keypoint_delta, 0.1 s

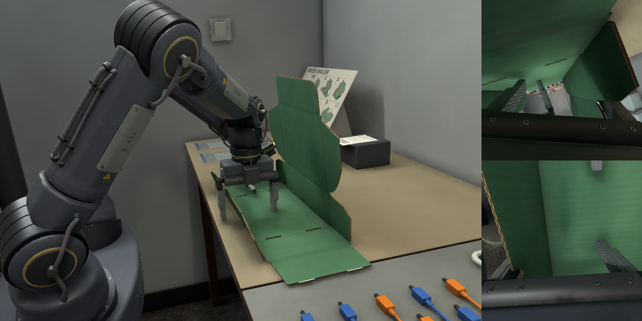R -10 357 783, -3 100 -1, 96 3 28, 109. L 56 328 918, 44 45 -78, 88 -40 27, 110. Base. Camera 1173, -2 29 96, 100 8 0

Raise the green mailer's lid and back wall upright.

R502508500489495497497504500 L500511500499501499498499499 B500500500
